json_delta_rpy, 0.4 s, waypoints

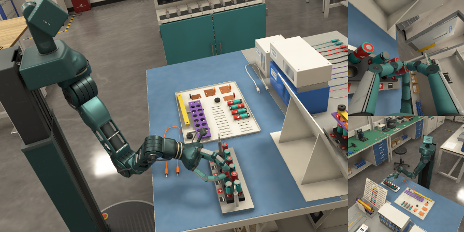R 458 -420 110, 65 -71 -26, -57 -68 46, 15, tips 0 -18 151, 9 5 149, -17 10 151. Base. Camera 202 -1139 880, 15 81 -57, 94 -29 -18

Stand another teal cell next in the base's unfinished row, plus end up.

{"arm": {"position": {"x": 0.5, "y": 1.1, "z": -2.3}, "rotation": {"roll": -0.4, "pitch": 0.9, "yaw": 0.0}, "grip": 0.00, "thumb": {"thumb_x": -1.0, "thumb_y": 10.1, "thumb_z": -4.8}, "index": {"index_x": -1.0, "index_y": -3.0, "index_z": -1.0}, "middle": {"middle_x": 9.0, "middle_y": -12.0, "middle_z": -6.1}}}
